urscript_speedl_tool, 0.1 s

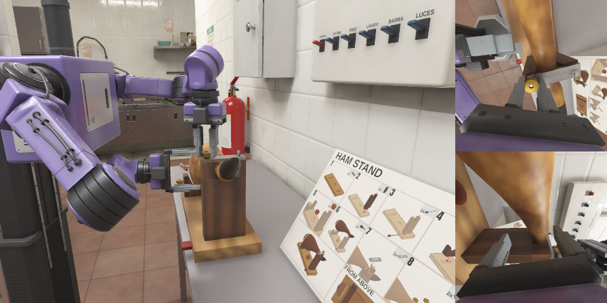R -93 262 802, 100 0 6, 0 -99 16, 87. L -56 191 733, 0 100 0, 97 0 -23, 27. Base. Camera 469, 0 25 97, 100 1 0

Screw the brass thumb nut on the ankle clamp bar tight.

speedl(in_tool([0.000, 0.000, 0.000, 0.00, 0.00, 0.00]), a=5) # right
rq_move(18) # right
speedl(in_tool([-0.002, -0.004, 0.002, 0.01, 0.00, 0.93]), a=5) # left
rq_move(207) # left
set_base([0.000, 0.000, 0.00])
